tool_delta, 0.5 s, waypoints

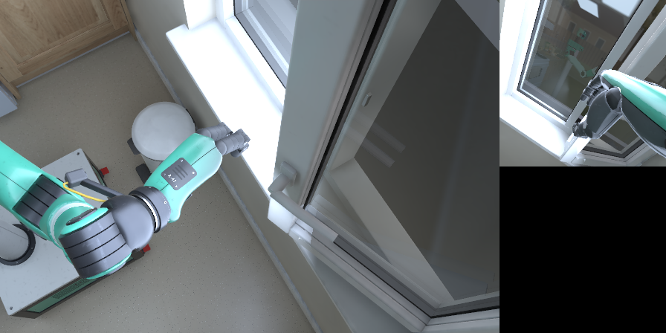R -60 807 287, 24 91 33, 70 -40 59, 58, tips 22 19 153, 30 99 155, 6 95 155. Camera 2262, 0 95 32, 100 0 0

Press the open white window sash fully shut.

R424524425478489504484t500507500i500489500m500490500
